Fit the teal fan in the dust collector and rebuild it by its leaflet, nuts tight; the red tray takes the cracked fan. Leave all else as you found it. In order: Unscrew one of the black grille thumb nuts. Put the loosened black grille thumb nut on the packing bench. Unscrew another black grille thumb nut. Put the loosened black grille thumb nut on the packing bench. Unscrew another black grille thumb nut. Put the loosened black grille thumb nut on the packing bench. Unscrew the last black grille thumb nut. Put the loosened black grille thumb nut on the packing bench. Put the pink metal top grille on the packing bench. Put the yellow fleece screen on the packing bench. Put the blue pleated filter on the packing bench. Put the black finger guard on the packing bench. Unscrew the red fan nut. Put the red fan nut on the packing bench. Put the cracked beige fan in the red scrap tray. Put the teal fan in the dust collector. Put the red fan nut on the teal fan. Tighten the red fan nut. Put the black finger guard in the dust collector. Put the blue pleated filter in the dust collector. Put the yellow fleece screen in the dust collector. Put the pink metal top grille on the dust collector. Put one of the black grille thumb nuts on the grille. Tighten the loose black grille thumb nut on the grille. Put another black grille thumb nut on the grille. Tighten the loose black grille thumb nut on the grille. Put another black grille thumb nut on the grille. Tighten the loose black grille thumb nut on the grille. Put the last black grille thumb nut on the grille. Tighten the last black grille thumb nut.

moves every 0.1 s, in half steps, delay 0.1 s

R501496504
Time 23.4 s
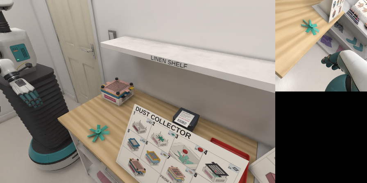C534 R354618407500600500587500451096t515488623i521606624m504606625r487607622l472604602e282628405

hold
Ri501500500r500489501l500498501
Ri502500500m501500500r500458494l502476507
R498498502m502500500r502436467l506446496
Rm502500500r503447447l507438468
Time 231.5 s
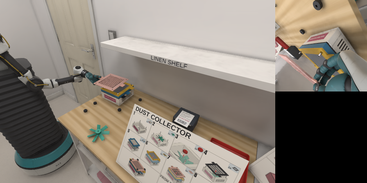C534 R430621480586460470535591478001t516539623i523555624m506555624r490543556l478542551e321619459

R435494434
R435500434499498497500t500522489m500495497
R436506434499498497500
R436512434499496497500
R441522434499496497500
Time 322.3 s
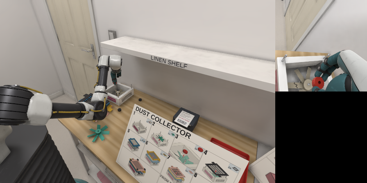C534 R460623467500600500479500598017t516532623i524564625m506564625r490543556l478542551e448615378

R484492424500540500500
R487508406498554501500
R490524394498564501500
R500546385498568501500
R509560386498568501500
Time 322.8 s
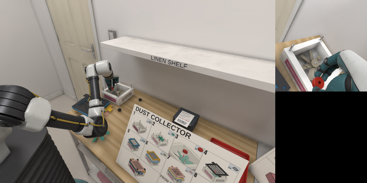C534 R457624446500600501519500598017t516532623i524563625m506564625r490543556l478542551e449627360

R520572392497562499500
R525578399497556499500
R526576407497548499500
R523568419497540499500
R516560444499528498500
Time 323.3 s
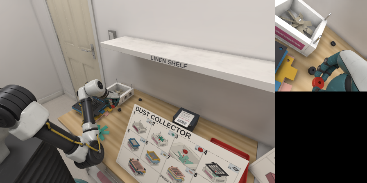C534 R462642419500600500566500575017t515532623i524563625m506564625r490543556l478542551e451634331

R508554466500516500500
R503544486
R500534496t502520493m500490496
R498516501t501518494i498488496
Rt501513496i498491497m500493497
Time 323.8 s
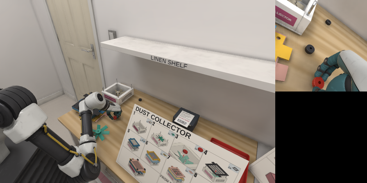C534 R464656411499600500576500565017t515532623i524563625m506564625r490543556l478542551e449635319

R498498501t500505499i499497499m500498499
Rt500499500i500501500m500501500
Rt500498500i500504500m500503500
hold
Ri500502500
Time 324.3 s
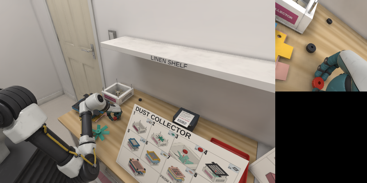C534 R464657411499600500576500565021t515529624i524565625m506566625r490543556l478542551e449635319

Rt500497500i500503500m500503500
Rt500496500i500503500r500499502l500499501
Rt500496500r500498506l500498505
Rt500497500r500498504l500498504
Rt500496500i500503500m500503500r500498507l501499506
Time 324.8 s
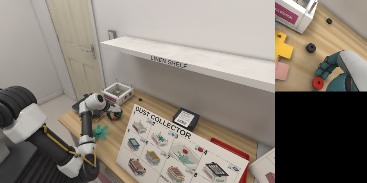C534 R464657411499600500576500565029t515526624i524570625m506570625r490542558l478541552e449635319

hold
Rr500499505l501500504
hold
hold
hold
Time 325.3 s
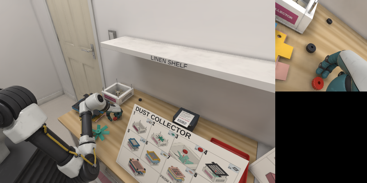C534 R464657411499600500576500565036t515522624i524572625m506573625r490540566l479539559e449635319

hold
hold
R496498502
hold
R498498501
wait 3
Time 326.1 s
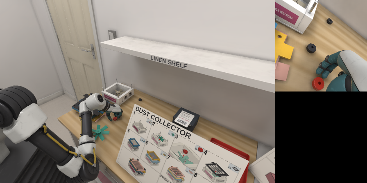C534 R464657411499600500576500565036t515522624i524572625m506573625r490540566l479539559e448635319

R499470503t500498500i500501500m500501500
R499442509i500502500m500502500
R509424531
R517424556t500498500
R522420580
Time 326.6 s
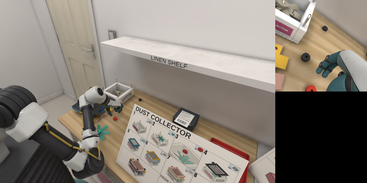C534 R466646415500600500576500565039t515520624i524574625m506574625r490540566l479539559e452633324

R524420594i500501500m500501500
R521420604
R516428606t500498500i500502500m500502500
R504440613
R493454620i500502500
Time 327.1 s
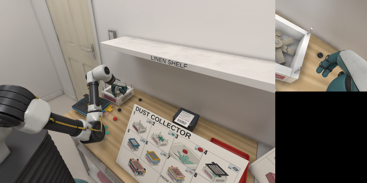C534 R471627441499600499576501565042t514518624i524576625m506576625r490540566l479539559e447629358

R479478621m500501500
R467500620t501498500
R461516609
R464526591
R473542559
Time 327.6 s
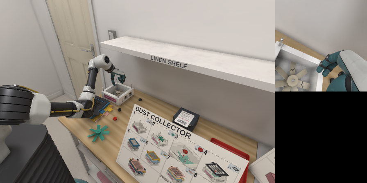C534 R465625471499600499576501565046t515516624i524577625m506577625r490540566l479539559e429616386

R484556530
R493558509
R496546500
R497526497
hold
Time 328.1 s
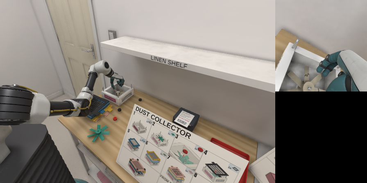C534 R462638477499600500576501565046t515516624i524577625m506577625r490540566l479539559e424616388

R499498498
hold
hold
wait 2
R498494496
hold
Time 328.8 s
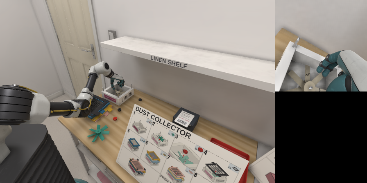C534 R463639477500600500576500565046t515516624i524577625m506577625r490540566l479539559e424616387

hold
hold
R496522495499516498500
R495546493499528498500t500501500
R495556493499524498500t500506500i499497500m500497500r500500499
R497544497t500500501i499500500m500500501r500501500
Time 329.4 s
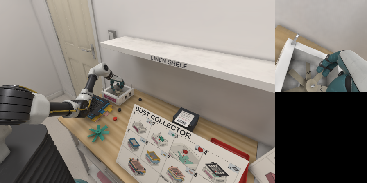C534 R462643476500600499582500558046t515516624i524577625m506577625r490540566l479539559e422617387

R497524497t500508500i499496500m500496500r500500499
R498506496t500499500i500501500m500501500r500500501
Rt500499500
Rt500499500i501500500m500499500
Rt500506500i500496500m500496500r500500499
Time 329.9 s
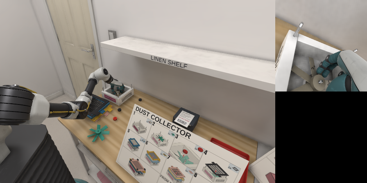C534 R462650476501600500584500554041t515520624i523576625m506576625r490540566l479539559e421618386

Rt501514498i500493499m500492498r500500497l500500498
Rt501521495i499490498m500490497
Rt500498500i500501500m500501500r500500501l500500501
Ri500501501m500501501
Rt499497501
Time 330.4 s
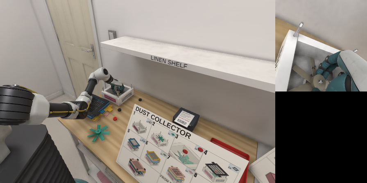C534 R462650476500600499584500554026t516529623i523570624m506570624r490540564l479539558e421618386

Rt500509498i500495499m500496499r500501499l500500499
Rt501518496i499492498m500492498r500500497l500500497
Rt502520494i499490497m500491497l501500497
Rt502517495i499491498m500491497r500500497l501501497
Rr500500497
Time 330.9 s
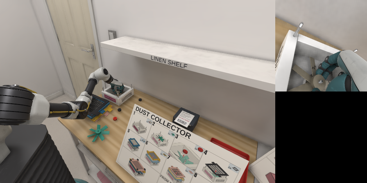C534 R462650476500600500584500554024t515530623i523569625m506569624r490540564l479539557e421618386

Rl500500498
Rt501517495i499491498r500500497l500500498
Rl500500498
hold
Rt502517495r500501497l500501498
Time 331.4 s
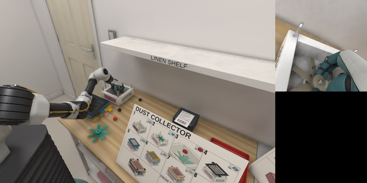C534 R462650476501600500584500554024t515530623i524569625m507568624r491540560l479540554e421618386

hold
hold
R497476499r499501499l500501499
R497458499
R497446499
